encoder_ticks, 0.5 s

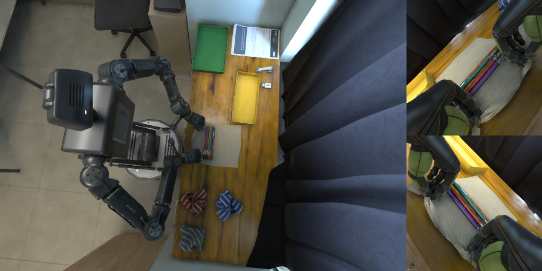R joints 66 42 -97 124 -154 64 -104, 403 -70 763, 0 6 -100, 93 36 2, 0, tips 15 47 119, 21 54 124, 5 57 123, -12 55 122, -28 57 109. L joints 30 36 -54 123 22 -77 45, 409 80 764, 1 -5 -100, -94 35 -3, 0, tips 14 -45 121, 21 -55 125, 5 -55 124, -12 -52 122, -28 -54 109. Torso joints 354. Base. Camera 467 -190 1922, -2 20 -98, 100 8 0
2801,2531,942,3453,295,2776,861,0,15,47,119,21,54,124,5,57,123,-12,55,122,-28,57,109,2384,2460,1431,3453,2295,1176,2558,0,14,-45,121,21,-55,125,5,-55,124,-12,-52,122,-28,-54,109,354,0,0,2048

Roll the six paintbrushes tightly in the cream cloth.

2800,2531,941,3451,296,2776,861,0,17,57,116,20,45,121,5,52,123,-12,52,122,-28,54,109,2384,2460,1430,3451,2296,1175,2558,0,17,-58,116,21,-44,121,4,-50,123,-12,-50,122,-28,-52,109,354,0,0,2048
